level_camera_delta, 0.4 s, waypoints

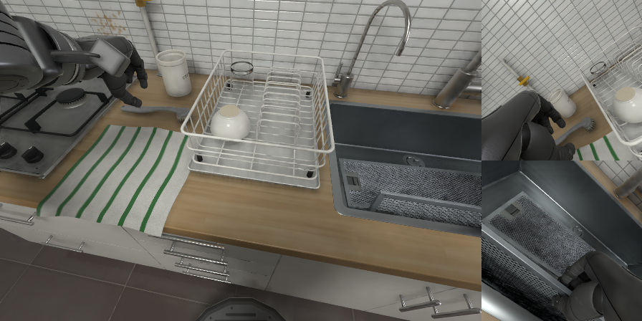R 559 442 209, -3 98 -21, 15 22 96, 0, tips 15 39 124, 21 54 125, 2 54 125, -12 53 122, -28 53 109. L -189 219 354, 5 94 35, -13 35 -93, 14, tips 15 -26 124, 15 -67 125, 7 -43 74, -10 -40 66, -22 -40 59. Base. Head 0 45. Camera 611, 0 76 65, 100 0 0

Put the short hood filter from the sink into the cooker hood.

R503488516509497499500t506542474i499477488m502488494r501492497l501498499 L500500500500500500501t500500500i499500500m500501499r500500500l500500500 B500500500
